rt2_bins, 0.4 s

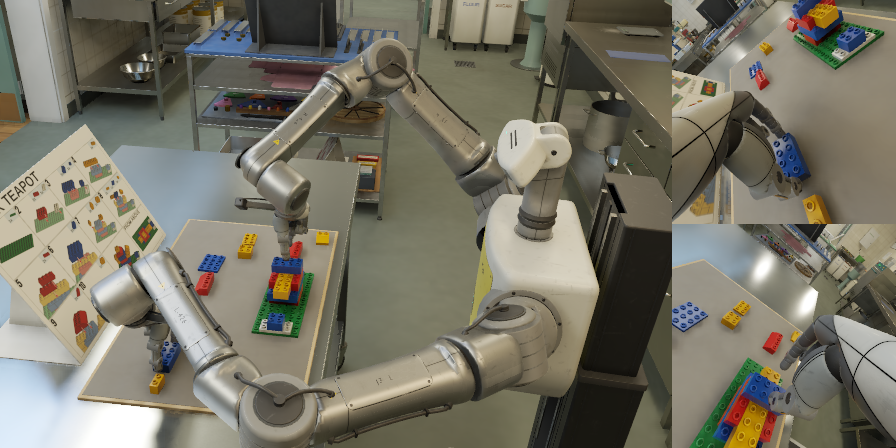R 533 -82 969, 1 -3 -100, 8 -100 3, 21, tips 14 24 133, 17 75 135, 7 48 68, -11 46 61. L 698 187 878, 0 0 -100, -6 100 0, 39, tips 12 -13 134, 17 -87 135, 7 -48 68, -11 -46 60. Base. Camera 241 1046 1702, 14 -85 -50, -98 -18 3

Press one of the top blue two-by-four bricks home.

0 135 93 136 80 126 128 202 128 128 129 128 130 128 127 127 136 128 126 134 128 128 128 128 128 128 197 128 127 128 128 128 128 128 128 128 128 128 128 128 128 128
